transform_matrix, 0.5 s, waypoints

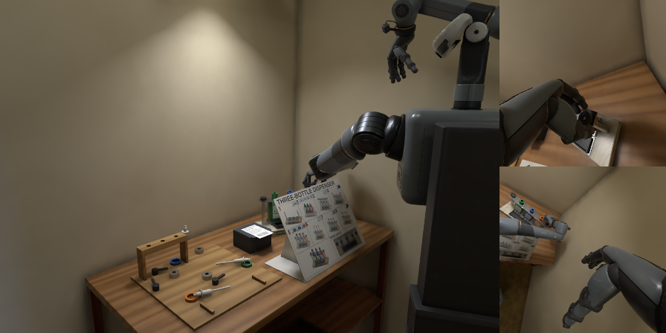R 388 116 690, -7 -39 -92, 89 39 -23, 96, tips 17 -13 122, 29 106 123, 6 107 125, -18 107 121. L 656 438 169, 1 1 -100, -4 -100 -1, 33, tips 16 -22 123, 26 -71 125, 6 -71 124, -13 -40 67. Base. Camera -967 267 653, 93 29 -23, 29 -96 -1
right matrix: -0.449 0.891 -0.067 0.388 0.833 0.390 -0.393 0.116 -0.324 -0.232 -0.917 0.690; gripper: 0.096; thumb: 0.017 -0.013 0.122; index: 0.029 0.106 0.123; middle: 0.006 0.107 0.125; ring: -0.018 0.107 0.121
left matrix: 0.999 -0.043 0.005 0.656 -0.044 -0.999 0.012 0.438 0.005 -0.012 -1.000 0.169; gripper: 0.033; thumb: 0.016 -0.022 0.123; index: 0.026 -0.071 0.125; middle: 0.006 -0.071 0.124; ring: -0.013 -0.040 0.067
base: 0.000 0.000 0.000

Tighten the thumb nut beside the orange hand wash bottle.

right matrix: -0.449 0.891 -0.066 0.387 0.833 0.390 -0.393 0.117 -0.324 -0.231 -0.917 0.691; index: 0.029 0.106 0.124
left matrix: 0.999 -0.033 -0.003 0.654 -0.032 -0.999 0.015 0.438 -0.003 -0.015 -1.000 0.169; gripper: 0.032; thumb: 0.017 -0.022 0.123; index: 0.025 -0.070 0.125
base: 0.000 0.000 0.001
